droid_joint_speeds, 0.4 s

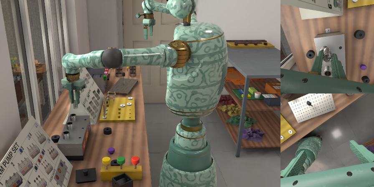R joints 146 73 -123 103 152 -128 73, 404 -429 365, 0 0 -100, 0 -100 0, 110. L joints 104 48 -113 77 -107 90 -91, 548 360 171, 0 0 -100, -100 1 0, 21. Torso joints 362. Base. Camera -251 1640 807, 30 -88 -37, -95 -33 0

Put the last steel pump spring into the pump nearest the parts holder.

[0.00, 0.00, 0.00, 0.00, 0.00, 0.00, 0.00, 0.00, -0.03, 0.01, -0.01, -0.16, 0.03, -0.01, -0.17, 1.00, 0.000, 0.000, 0.000, 0.000]
